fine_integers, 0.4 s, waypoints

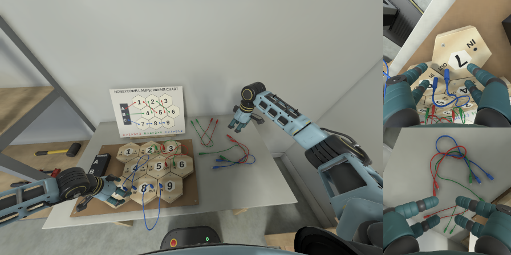R 552 -284 171, 1 1 -100, -64 77 0, 25, tips 18 -20 109, 19 20 109, -19 20 109, -19 -20 109. L 327 289 76, 18 -16 -97, 71 71 1, 71, tips 19 44 131, 19 -44 131, -19 -43 131, -19 44 131. Base. Head -5 48. Camera 132 -6 673, 67 -6 -74, -9 -100 0
55234,-28439,17096,-10678,29400,53,2454,1850,-2031,10889,1857,2042,10903,-1857,2006,10890,-1857,-1983,10874,32686,28928,7622,11152,26929,-1137,7139,1858,4388,13111,1857,-4371,13123,-1857,-4333,13144,-1857,4365,13127,0,0,0,-868,8370

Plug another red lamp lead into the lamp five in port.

55253,-28455,17086,-10676,29400,59,2480,1850,-2020,10882,1857,2044,10894,-1857,1946,10884,-1857,-1920,10869,33046,28308,19735,11818,26718,-1240,7118,1857,4414,13109,1857,-4422,13121,-1857,-4300,13124,-1857,4426,13123,4,3,-1,-866,8368
